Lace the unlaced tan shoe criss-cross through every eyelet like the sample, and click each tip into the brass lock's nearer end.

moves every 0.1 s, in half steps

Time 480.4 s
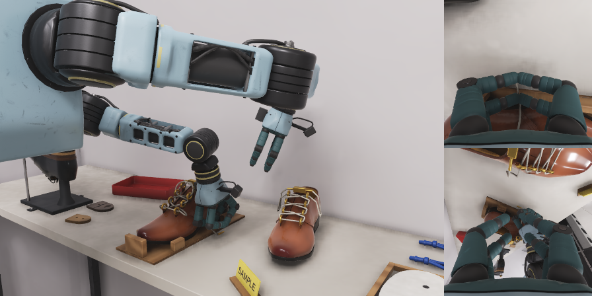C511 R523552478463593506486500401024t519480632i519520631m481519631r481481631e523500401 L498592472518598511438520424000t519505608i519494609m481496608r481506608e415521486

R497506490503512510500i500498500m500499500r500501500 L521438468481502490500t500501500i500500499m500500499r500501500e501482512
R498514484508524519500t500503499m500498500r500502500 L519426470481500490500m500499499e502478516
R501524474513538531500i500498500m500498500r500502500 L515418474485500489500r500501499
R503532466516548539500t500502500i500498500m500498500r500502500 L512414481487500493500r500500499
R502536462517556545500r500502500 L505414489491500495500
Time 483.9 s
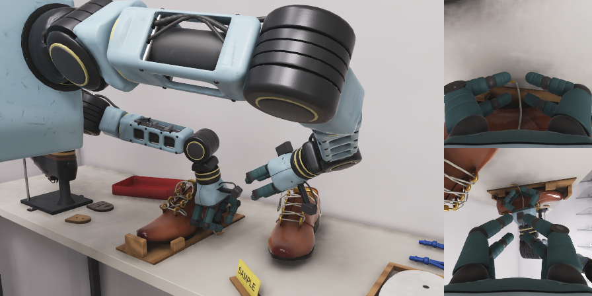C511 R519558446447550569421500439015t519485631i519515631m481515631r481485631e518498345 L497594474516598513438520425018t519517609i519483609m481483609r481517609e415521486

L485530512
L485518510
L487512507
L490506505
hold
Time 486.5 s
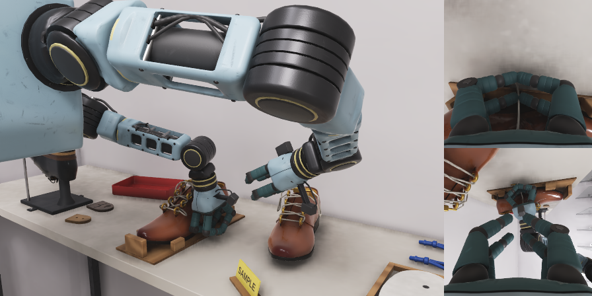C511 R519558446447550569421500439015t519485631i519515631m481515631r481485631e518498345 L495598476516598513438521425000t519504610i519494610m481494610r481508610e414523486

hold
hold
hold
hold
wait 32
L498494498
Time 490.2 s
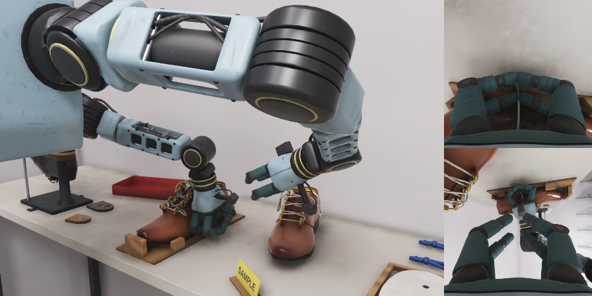C511 R519558446447550569421500439015t519485631i519515631m481515631r481485631e518498345 L495598476516598513438521425000t519504610i519494610m481494610r481508610e414523486

L500490496
L503482492
L507476487
L512468483498500498500
L516460478496500496500
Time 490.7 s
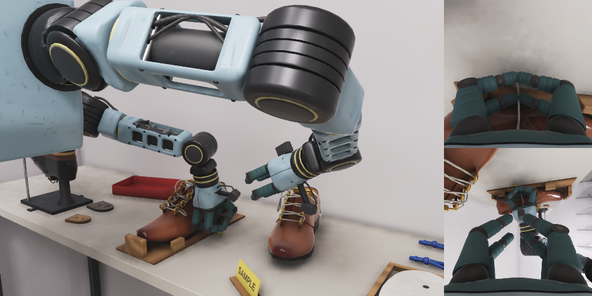C511 R519558446447550569421500439015t519485631i519515631m481515631r481485631e518498345 L496594474517598513438520425000t519504610i519494610m481494610r481508610e415522486

L519454474491500495500
L519448472489500493500e510480503
L517438474487500489500
L516430476485502487500
L512424481483502488500
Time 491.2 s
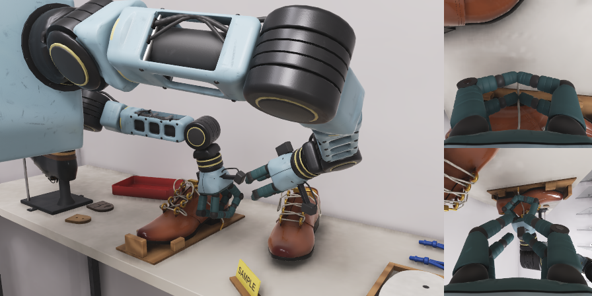C511 R519558446447550569421500439015t519485631i519515631m481515631r481485631e518498345 L500583469522597506438518423000t519504610i519494610m481494610r481508610e415519488

R496500502 L509422485483502488500
R491504509 L503422492485500489500
R482510518 L498422500489500491500
R473520529 L492424505491500493500
R464526538 L491428509491500495500e489474527
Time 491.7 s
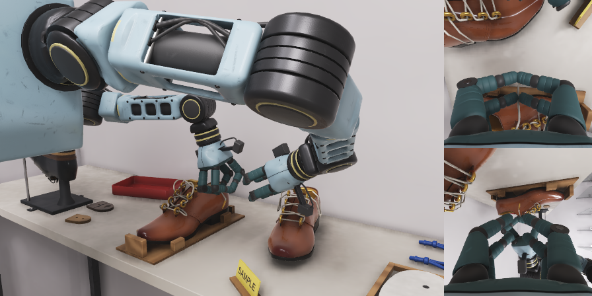C511 R517560448447550569421500439015t519485631i519515631m481515631r481485631e518500346 L502568467529596496439515422000t519504610i519494610m481494610r481508610e413516493

R458530544 L491436509494500497500
R456530545 L493448507496500496500
R462526540 L494466503
R469522531
R478514520
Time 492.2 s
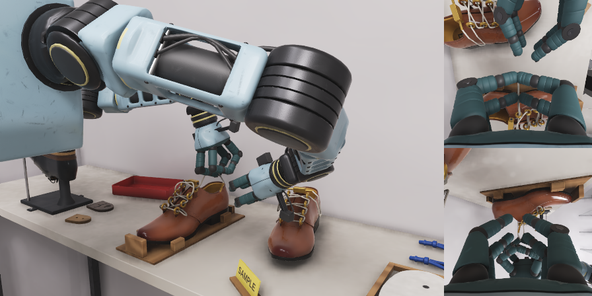C511 R510566456447550568421500439015t519485631i519515631m481515631r481485631e519507351 L501559468531595493439514422000t519504610i519494610m481494610r481508610e411512497

L496498500
hold
hold
hold
hold
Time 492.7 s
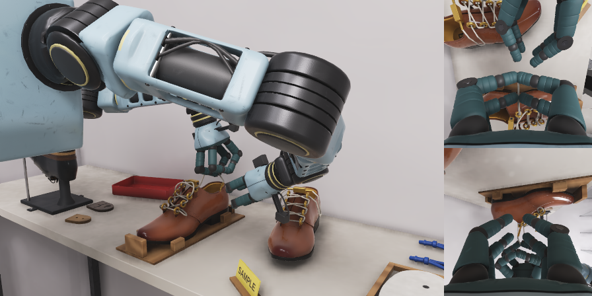C511 R509567458447550569421500439015t519485631i519515631m481515631r481485631e519508352 L501559468531595493439514422000t519504610i519494610m481494610r481508610e411512497

hold
hold
hold
hold
hold
hold
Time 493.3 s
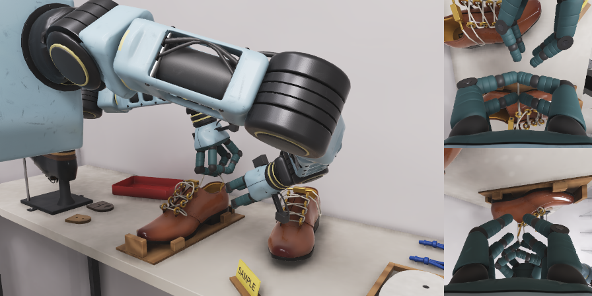C511 R509567458447550569421500439015t519485631i519515631m481515631r481485631e519508352 L501559468531595493439514422000t519504610i519494610m481494610r481508610e411512497

hold
hold
hold
hold
hold
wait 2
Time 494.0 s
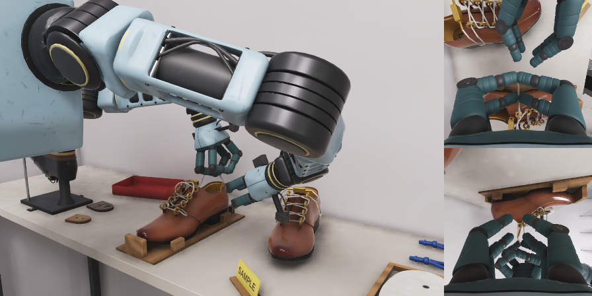C511 R509567458447550569421500439015t519485631i519515631m481515631r481485631e519508352 L501559468531595493439514422000t519504610i519494610m481494610r481508610e411512497

hold
hold
hold
hold
hold
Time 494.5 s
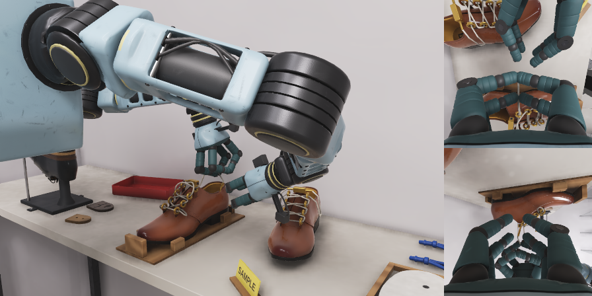C511 R509567458447550569421500439015t519485631i519515631m481515631r481485631e519508352 L501559468531595493439514422000t519504610i519494610m481494610r481508610e411512497

hold
hold
hold
hold
hold
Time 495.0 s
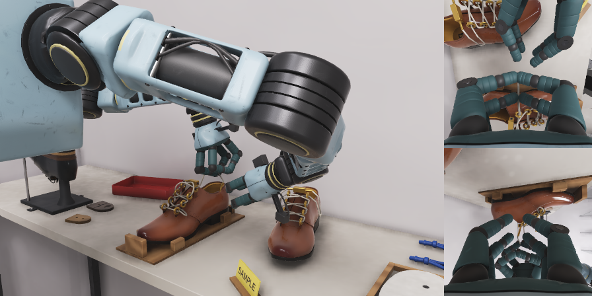C511 R509567458447550569421500439015t519485631i519515631m481515631r481485631e519508352 L501559468531595493439514422000t519504610i519494610m481494610r481508610e411512497

hold
hold
hold
hold
hold
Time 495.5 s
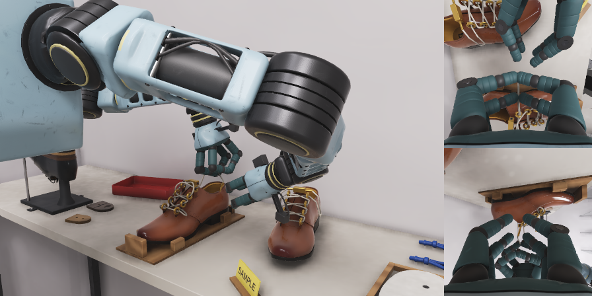C511 R509567458447550569421500439015t519485631i519515631m481515631r481485631e519508352 L501559468531595493439514422000t519504610i519494610m481494610r481508610e411512497

hold
hold
hold
hold
hold
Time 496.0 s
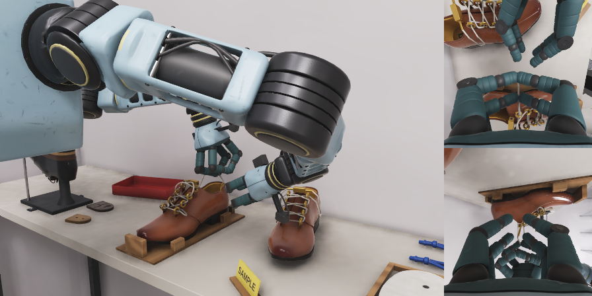C511 R509567458447550569421500439015t519485631i519515631m481515631r481485631e519508352 L501559468531595493439514422000t519504610i519494610m481494610r481508610e411512497

hold
hold
hold
hold
hold
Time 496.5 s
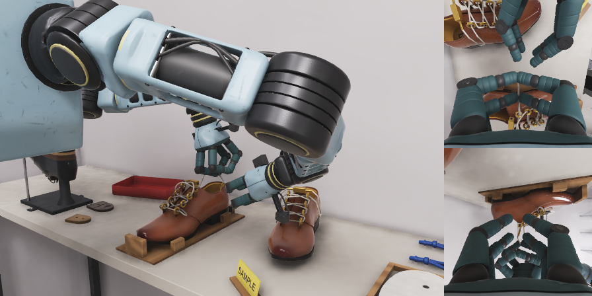C511 R509567458447550569421500439015t519485631i519515631m481515631r481485631e519508352 L501559468531595493439514422000t519504610i519494610m481494610r481508610e411512497

hold
hold
hold
hold
hold
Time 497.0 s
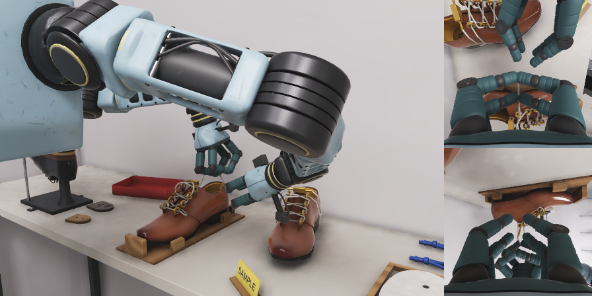C511 R509567458447550569421500439015t519485631i519515631m481515631r481485631e519508352 L501559468531595493439514422000t519504610i519494610m481494610r481508610e411512497

hold
hold
hold
hold
hold
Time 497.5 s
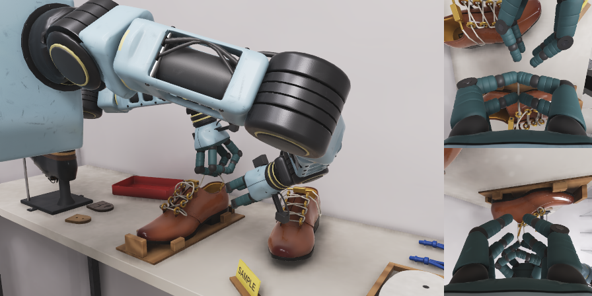C511 R509567458447550569421500439015t519485631i519515631m481515631r481485631e519508352 L501559468531595493439514422000t519504610i519494610m481494610r481508610e411512497

hold
hold
hold
hold
hold
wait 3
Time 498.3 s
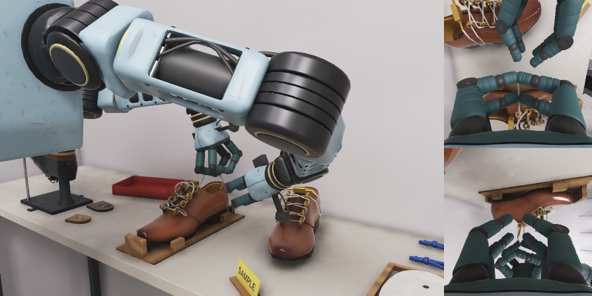C511 R509567458447550569421500439015t519485631i519515631m481515631r481485631e519508352 L501559468531595493439514422000t519504610i519494610m481494610r481508610e411512497

hold
hold
hold
hold
hold
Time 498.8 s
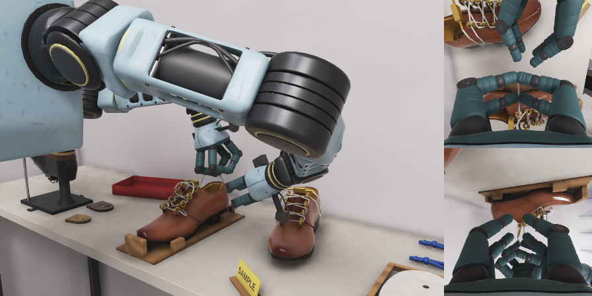C511 R509567458447550569421500439015t519485631i519515631m481515631r481485631e519508352 L501559468531595493439514422000t519504610i519494610m481494610r481508609e411512497

hold
hold
hold
hold
hold
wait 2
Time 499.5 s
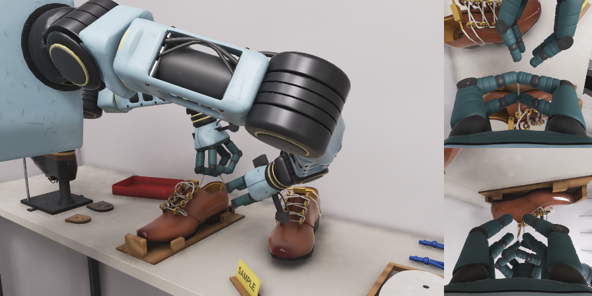C511 R509567458447550569421500439015t519485631i519515631m481515631r481485631e519508352 L501559468531595493439514422000t519504610i519494610m481494610r481508609e411512497

hold
hold
hold
hold
hold
hold
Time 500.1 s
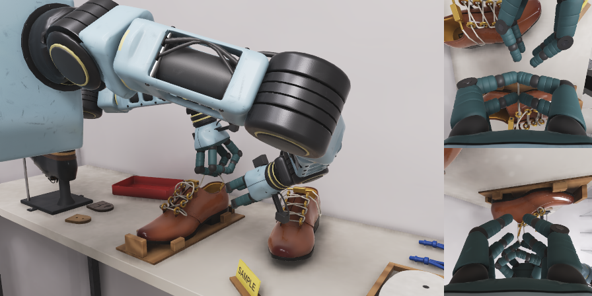C511 R509567458447550569421500439015t519485631i519515631m481515631r481485631e519508352 L501559468531595493439514422000t519504610i519494610m481494610r481508609e411512497

hold
hold
hold
hold
hold
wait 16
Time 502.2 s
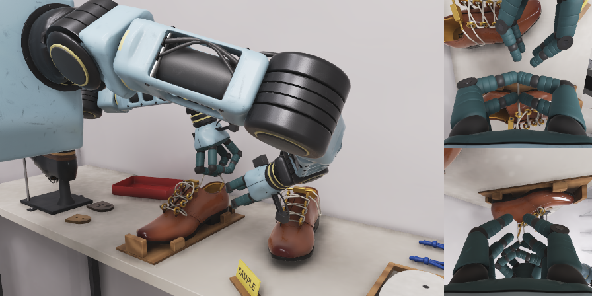C511 R509567458447550569421500439015t519485631i519515631m481515631r481485631e519508352 L501559468531595493439514422000t519504610i519494610m481494610r481508609e411512497

hold
hold
hold
hold
hold
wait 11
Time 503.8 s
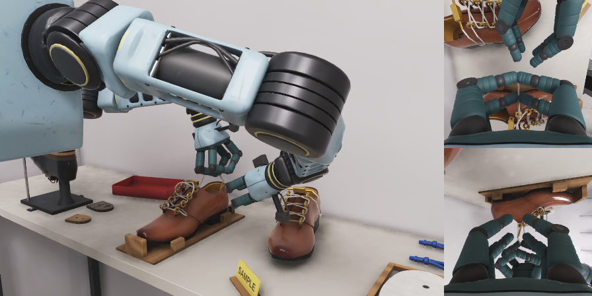C511 R509567458447550569421500439015t519485631i519515631m481515631r481485631e519508352 L501559468531595493439514422000t519504610i519494610m481494610r481508609e411512497

hold
hold
hold
hold
hold
hold
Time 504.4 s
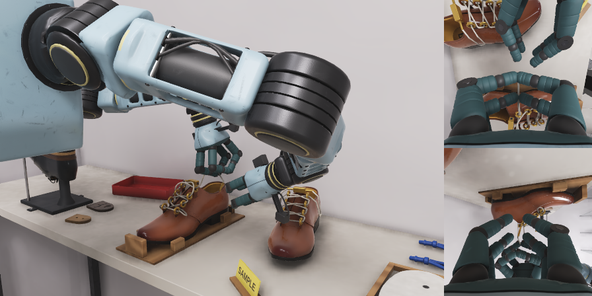C511 R509567458447550569421500439015t519485631i519515631m481515631r481485631e519508352 L501559468531595493439514422000t519504610i519494610m481494610r481508609e411512497

hold
hold
hold
hold
hold
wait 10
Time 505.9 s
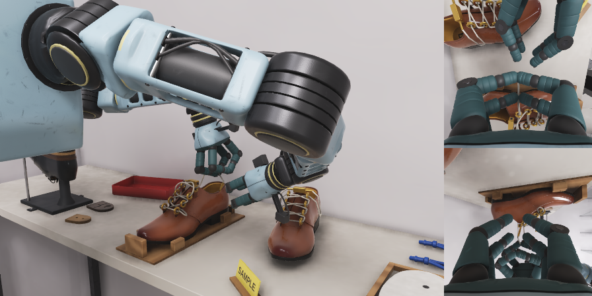C511 R509567458447550569421500439015t519485631i519515631m481515631r481485631e519508352 L501559468531595493439514422000t519504610i519494610m481494610r481508609e411512497

hold
hold
hold
hold
hold
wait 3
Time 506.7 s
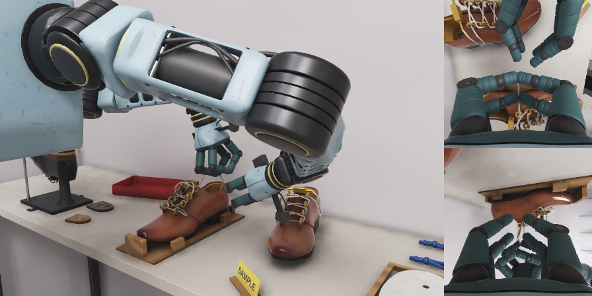C511 R509567458447550569421500439015t519485631i519515631m481515631r481485631e519508352 L501559468531595493439514422000t519504610i519494610m481494610r481508609e411512497

hold
hold
hold
hold
hold
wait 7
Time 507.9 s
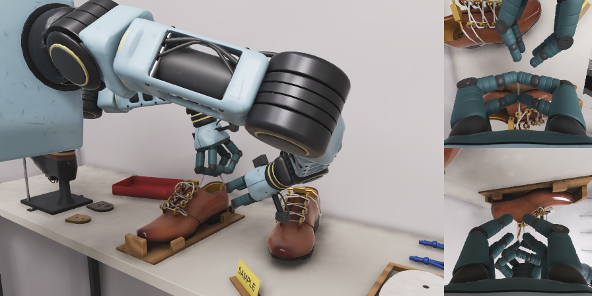C511 R509567458447550569421500439015t519485631i519515631m481515631r481485631e519508352 L501559468531595493439514422000t519504610i519494610m481494610r481508609e411512497

hold
hold
hold
hold
hold
hold
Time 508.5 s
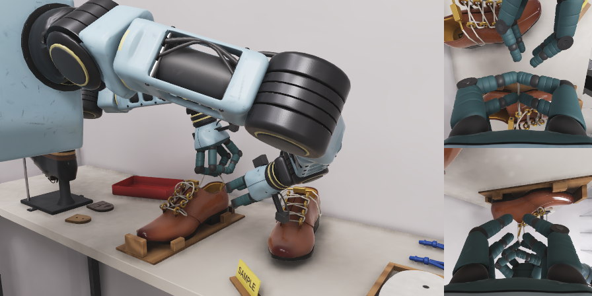C511 R509567458447550569421500439015t519485631i519515631m481515631r481485631e519508352 L501559468531595493439514422000t519504610i519494610m481494610r481508609e411512497

hold
hold
R494496503502500502500 L496496500495500494500
R492496503507500505500 L494492501491500487500
R487494507511500509500 L492488503484500478500
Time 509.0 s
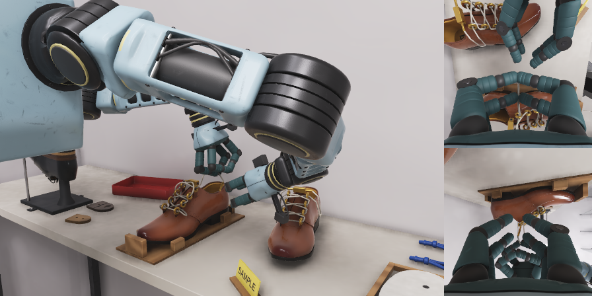C511 R508566458446548570421500439015t519485631i519515631m481515631r481485631e519509352 L501558468535593491440514421000t519504610i519494610m481494610r481508609e410513498

R485494508515500513500 L492484505479498470500
R483492510518500514500 L490482505474498464500
R483492510520500514500 L490480505472498463500
R485492510517500512500 L490480505472498463500
R486494505515502511500 L491480507474498462500
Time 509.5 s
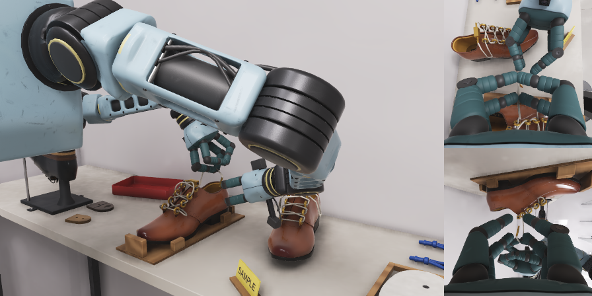C511 R505565460442534574421500439015t519485631i519515631m481515631r481485631e518512353 L500554469556580476445514418000t519504610i519494610m481494610r481508609e398520503

L491482507478498466500
L490486505481498474500
R496498500 L492490503488500483500
L494496501493500491500
hold
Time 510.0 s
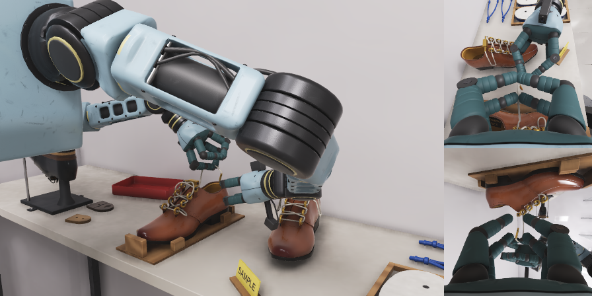C511 R505564461442531576420500439015t519485631i519515631m481515631r481485631e517514353 L499552470566568469447513416000t519504610i519494610m481494610r481508609e389526504

hold
hold
hold
hold
hold
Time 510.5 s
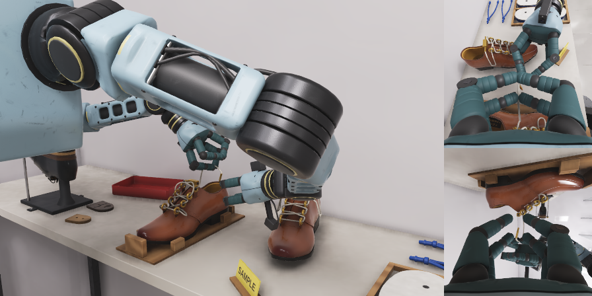C511 R505564461442531576420500439015t519485631i519515631m481515631r481485631e517514353 L499552470567568469447513416000t519504610i519494610m481494610r481508609e388526504

hold
hold
hold
hold
hold
L498498500
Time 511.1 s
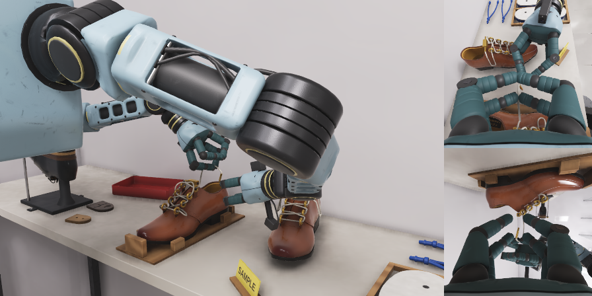C511 R505564461442531576420500439015t519485631i519515631m481515631r481485631e517514353 L499552470567568469447513416000t519504610i519494610m481494610r481508609e388526504

hold
hold
hold
hold
hold
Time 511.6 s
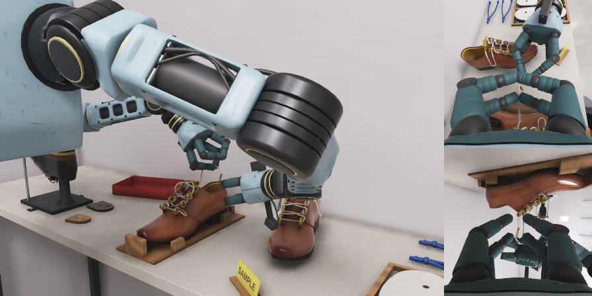C511 R505564461442531576420500439015t519485631i519515631m481515631r481485631e517514353 L499552470567568469447513416000t519504610i519494610m481494610r481508609e389526504

hold
hold
hold
hold
hold
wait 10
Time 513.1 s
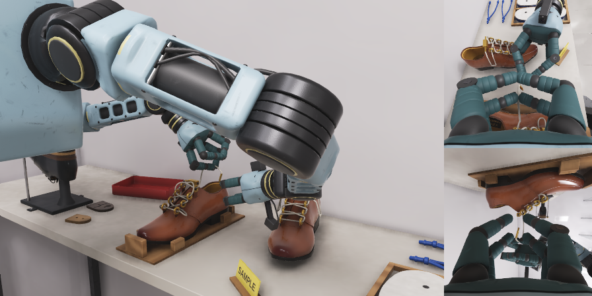C511 R505564461442531576420500439015t519485631i519515631m481515631r481485631e517514353 L499552470567568469447513416000t519504610i519494610m481494610r481508609e389526504

hold
hold
hold
hold
hold
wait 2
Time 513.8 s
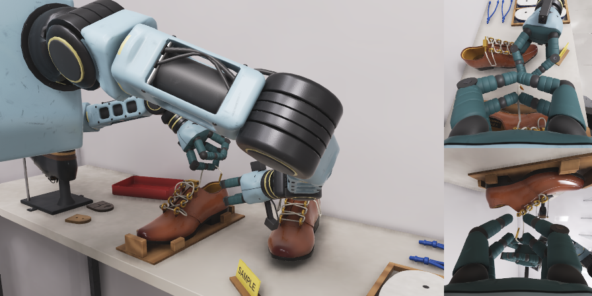C511 R505564461442531576420500439015t519485631i519515631m481515631r481485631e517514353 L499552470567568469447513416000t519504610i519494610m481494610r481508609e389526504

hold
hold
hold
hold
hold
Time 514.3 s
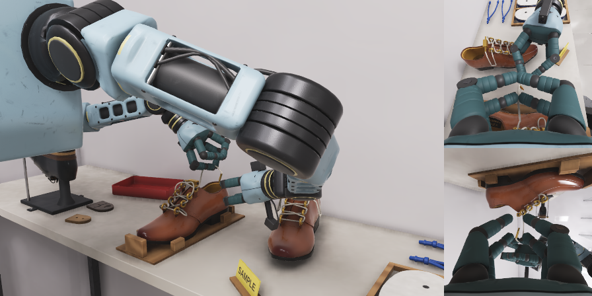C511 R505564461442531576420500439015t519485631i519515631m481515631r481485631e517514353 L499552470567568469447513416000t519504610i519494610m481494610r481508609e389526504

hold
hold
hold
hold
hold
hold
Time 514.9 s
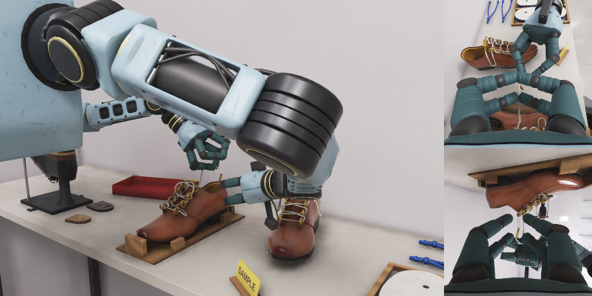C511 R505564461442531576420500439015t519485631i519515631m481515631r481485631e517514353 L499552470567568469447513416000t519504610i519494610m481494610r481508609e389526504

hold
hold
hold
hold
hold
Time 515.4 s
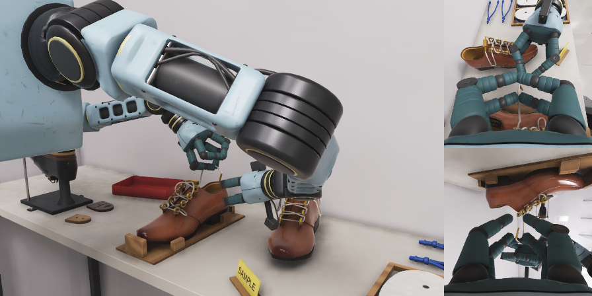C511 R505564461442531576420500439015t519485631i519515631m481515631r481485631e517514353 L499552470567568469447513416000t519504610i519494610m481494610r481508609e389526504

hold
hold
hold
hold
hold
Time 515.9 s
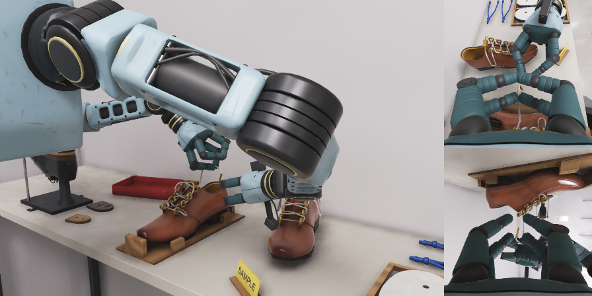C511 R505564461442531576420500439015t519485631i519515631m481515631r481485631e517514353 L499552470567568469447513416000t519504610i519494610m481494610r481508609e389526504

hold
hold
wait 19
R494500503503502506500e503500506
R490502505505504512500e499508506
R487504507508508519500
